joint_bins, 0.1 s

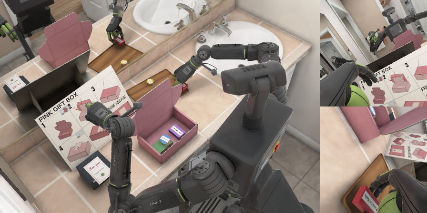R joints 61 64 -72 91 104 -46 -78, 529 -289 50, 41 -5 -91, 11 99 -1, 35, tips 15 15 124, 24 65 125, 6 65 125, -10 40 61, -21 39 55. L joints 54 43 -16 124 42 -92 38, 521 237 341, 46 -15 -88, -88 1 -47, 50, tips 15 -15 124, 23 -79 125, 6 -79 125, -10 -40 66, -21 -39 60. Torso joints 405. Base. Camera -195 682 1356, 42 -47 -77, -79 -61 -6

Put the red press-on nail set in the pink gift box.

127 140 129 147 125 130 137 52 128 126 128 128 129 128 128 129 129 128 128 128 127 128 127 128 128 128 128 128 128 128 133 128 128 128 128 128 128 128 128 128 128 128 128 128 128 128 128 128 128 128
